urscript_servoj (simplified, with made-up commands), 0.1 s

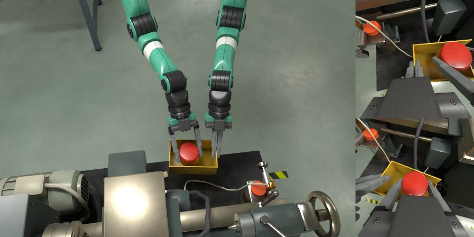R joints -19 23 69 -9 -49 13, 535 -49 971, 69 11 -71, 15 -99 0, 64. L joints -19 28 62 -9 -51 14, 536 41 957, 63 -10 -77, -16 -99 0, 3. Torso joints 436. Base. Camera 878 -145 1816, -50 8 -86, 14 99 1
right: servoj([-0.3273, 0.4087, 1.2083, -0.1639, -0.8536, 0.2324])
right: rq_move(50)
left: servoj([-0.3379, 0.4843, 1.0805, -0.1510, -0.8826, 0.2367])
left: rq_move(247)
set_torso([0.436])
set_base([0.000, 0.000, 0.0000])

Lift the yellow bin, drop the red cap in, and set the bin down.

right: servoj([-0.3255, 0.4411, 1.1094, -0.1594, -0.8278, 0.2357])
right: rq_move(60)
left: servoj([-0.3370, 0.4839, 1.0817, -0.1480, -0.8830, 0.2351])
left: rq_move(242)
